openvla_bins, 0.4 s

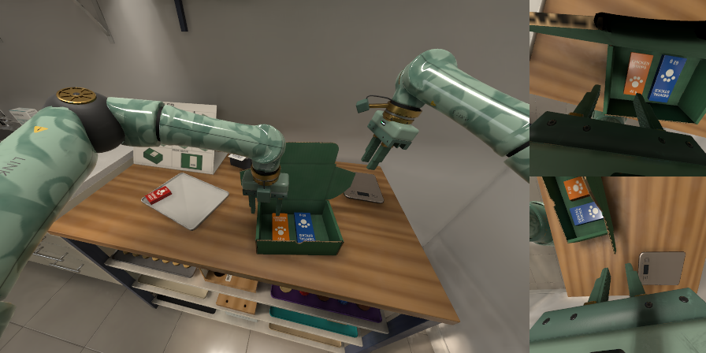R 289 -42 487, -15 76 63, 3 -63 78, 27. L 2 95 504, 0 78 63, 99 7 -9, 59. Base. Head 11 39. Camera 504, 0 -78 -63

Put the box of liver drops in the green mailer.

128 128 128 128 128 128 64 56 127 130 128 154 148 138 128 128 128 128 128
